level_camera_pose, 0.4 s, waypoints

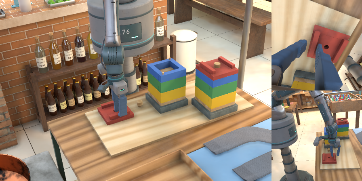R -113 821 1208, 0 100 1, -42 -1 91, 31. Camera 879, -3 52 85, 100 5 0
R472705552500600501458499591031

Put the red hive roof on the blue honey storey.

R472710552500600501457500591031
